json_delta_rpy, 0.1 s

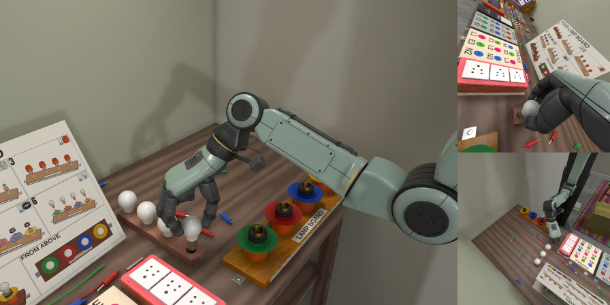R 613 -52 946, 0 0 -100, 84 55 0, 37, tips 20 26 149, 31 82 149, 8 83 150, -13 48 74. Base. Camera 347 495 1447, 28 -83 -48, -95 -32 1

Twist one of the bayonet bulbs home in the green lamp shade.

{"arm": {"position": {"x": -12.5, "y": -4.0, "z": 11.3}, "grip": 0.20, "thumb": {"thumb_x": 0.1, "thumb_y": 1.2, "thumb_z": -0.3}, "ring": {"ring_x": 0.0, "ring_y": 0.5, "ring_z": -1.0}}}
